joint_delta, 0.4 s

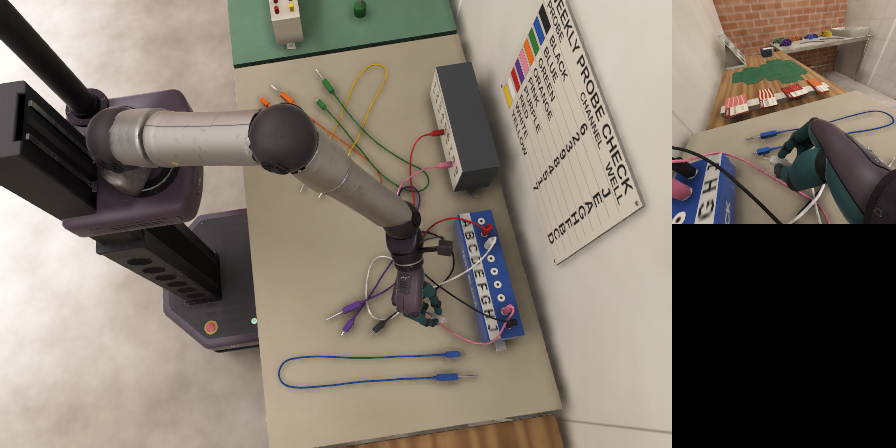R joints 22 68 4 79 90 -48 12, 601 -349 84, 53 -37 -76, -57 -82 0, 0, tips 14 37 124, 17 59 125, 6 45 63, -10 43 56, -22 42 52. Torso joints 838. Base. Camera 422 -490 1168, 0 33 -94, 99 -14 -5

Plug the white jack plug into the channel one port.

R433357516683414519549499t503516494i502482493m500500501r500500500l501499501 B500500500
